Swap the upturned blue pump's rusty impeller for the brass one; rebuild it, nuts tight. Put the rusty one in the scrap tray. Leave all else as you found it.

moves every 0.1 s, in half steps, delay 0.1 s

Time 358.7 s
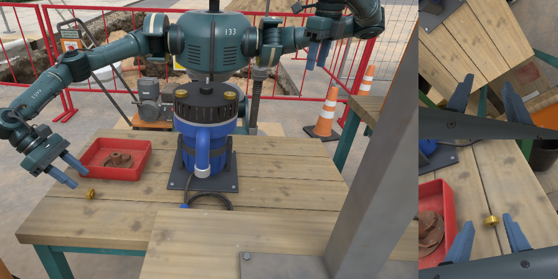C532 R418615385570571492488500401044e392564463 L575551436500600500577500564044e627528481

hold
R504520498
R510540498
R514550496
R512546496
R508528498
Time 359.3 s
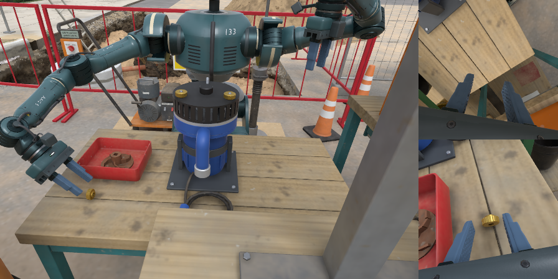C532 R420623385570571492488500401044e396569461 L575551436500600500577500564044e627528481

R502510500
hold
hold
R500502500
R502504498
R504508498
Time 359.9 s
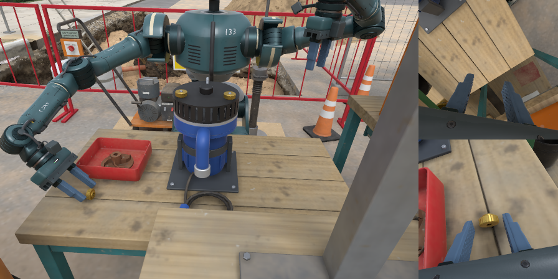C532 R421626385570571492488500401044e396570461 L575551436500600500577500564044e627528481

R504508500
R502508500
R502508500
R502508500
hold
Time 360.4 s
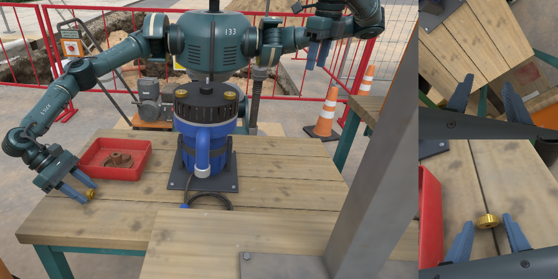C532 R422628385570571492488500401044e397571461 L575551436500600500577500564044e627528481

hold
hold
R500500500500500500460
R500500500500500500460
R500500500500500500460
hold
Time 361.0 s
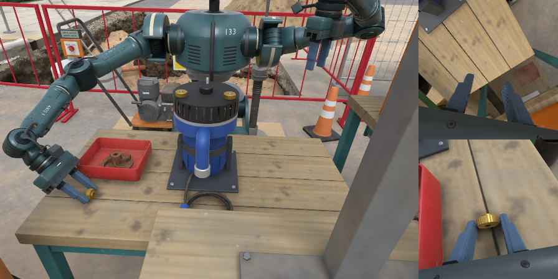C532 R422629385570571491488500401028e397571460 L575551436500600500577500564044e627528481

hold
hold
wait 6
R500486500
R500460500
R500440498
